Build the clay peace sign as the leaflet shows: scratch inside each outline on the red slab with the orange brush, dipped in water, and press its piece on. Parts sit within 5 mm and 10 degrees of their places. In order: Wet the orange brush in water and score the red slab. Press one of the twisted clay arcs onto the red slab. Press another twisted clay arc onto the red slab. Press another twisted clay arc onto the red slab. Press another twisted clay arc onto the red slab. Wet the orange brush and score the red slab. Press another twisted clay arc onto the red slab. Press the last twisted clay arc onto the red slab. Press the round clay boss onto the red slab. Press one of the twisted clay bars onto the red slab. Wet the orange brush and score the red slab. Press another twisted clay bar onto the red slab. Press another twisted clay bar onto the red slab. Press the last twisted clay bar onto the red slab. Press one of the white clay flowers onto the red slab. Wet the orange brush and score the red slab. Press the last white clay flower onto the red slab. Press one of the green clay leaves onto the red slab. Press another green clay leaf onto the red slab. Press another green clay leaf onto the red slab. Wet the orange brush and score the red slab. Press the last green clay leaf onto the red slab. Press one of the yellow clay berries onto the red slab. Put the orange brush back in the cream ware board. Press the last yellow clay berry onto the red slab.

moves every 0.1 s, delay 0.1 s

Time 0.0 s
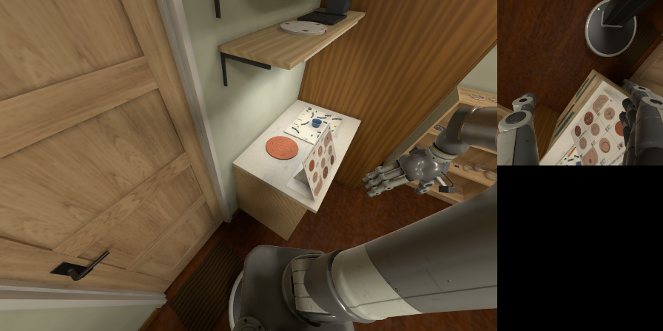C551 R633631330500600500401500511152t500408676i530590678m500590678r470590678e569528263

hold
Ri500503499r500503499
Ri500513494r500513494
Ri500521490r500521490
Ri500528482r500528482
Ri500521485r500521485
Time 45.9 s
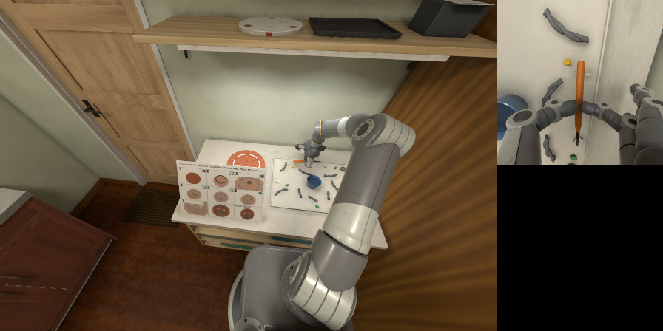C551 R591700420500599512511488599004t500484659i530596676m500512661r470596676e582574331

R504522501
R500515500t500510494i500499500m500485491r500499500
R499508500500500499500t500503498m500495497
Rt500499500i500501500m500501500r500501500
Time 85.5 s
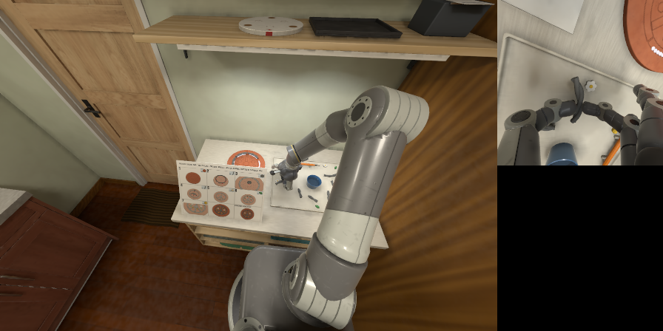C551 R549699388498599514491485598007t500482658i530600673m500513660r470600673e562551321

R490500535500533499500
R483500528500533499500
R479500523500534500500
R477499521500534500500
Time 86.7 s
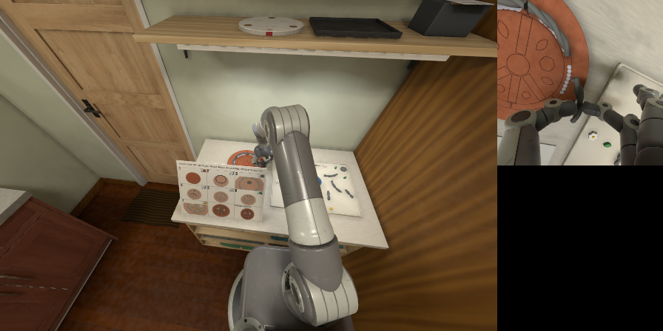C551 R522699417512599501598488512007t500482658i530600673m500513660r470600673e521571338

R487500511501519500500
R492500507500511500500
R496500503500505501500
hold
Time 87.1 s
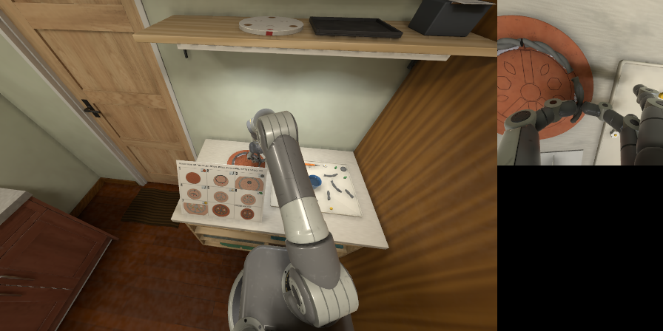C551 R518699421512599499599488492007t500482658i530600673m500513660r470600673e518575340

hold
hold
hold
hold
hold
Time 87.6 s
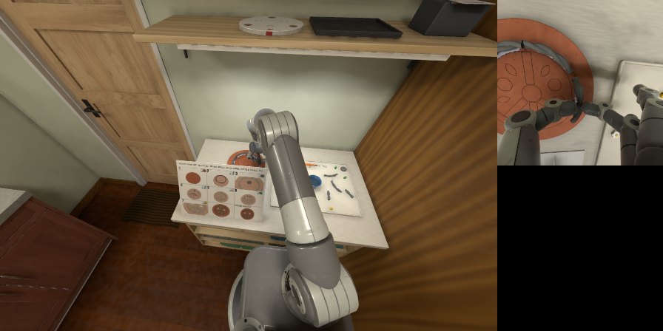C551 R518699421512599499599488492007t500482658i530600673m500513660r470600673e518575340

hold
R499504500
R499509499
R500511499
R500509500
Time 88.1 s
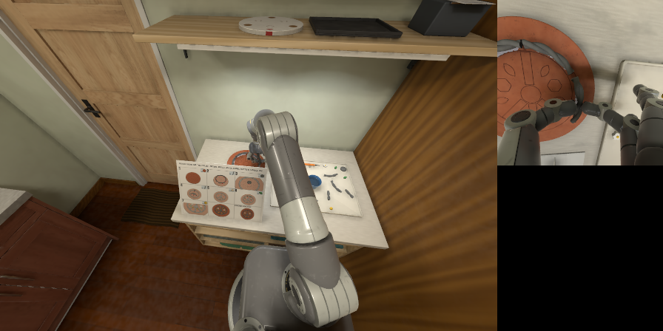C551 R518702420512599499599488492007t500482658i530600673m500513660r470600673e518577341

R498506500500501500500
R497505500
R497504500
R499503501
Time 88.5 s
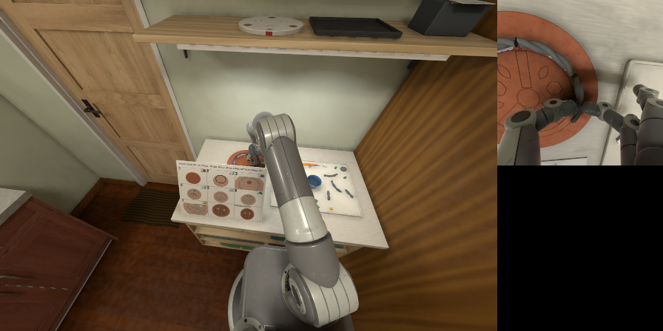C551 R517705421512599499599488491007t500482658i530600673m500513660r470600673e517579342

R500504501
R500505500
hold
hold
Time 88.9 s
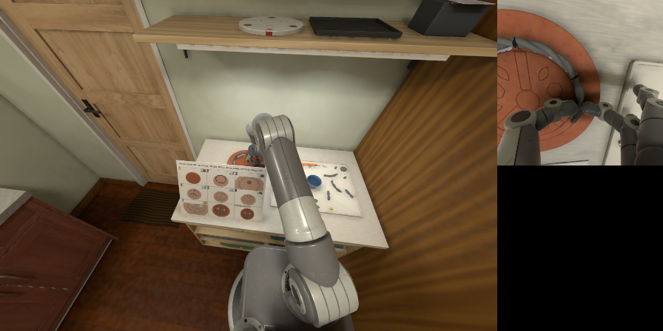C551 R516706421512599499599488491007t500483658i530600673m500513660r470600673e517579342

R500501500t500502499m500497499
Rt500500501m500499500
R500500500t500498500m500501500
R500499500t500497500m500503500
R500495500t500496500m500504500
R501489499500499500500t500499500i500502499m500501500r500502499
